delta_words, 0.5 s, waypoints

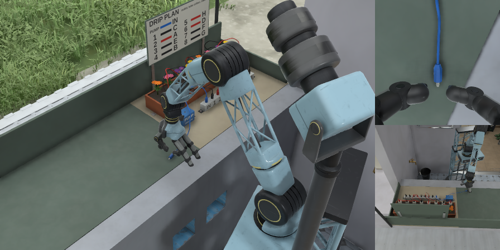R -75 1323 1350, -6 100 -8, 85 0 -52, 22, tips 0 -24 157, 30 124 157, 0 22 160, -30 124 157. Camera 2276, 0 65 76, 100 0 0

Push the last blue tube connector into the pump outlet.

R right 7 down 32 away 13 ccw 3 open 1t500500500i500499501m500500499r500500500
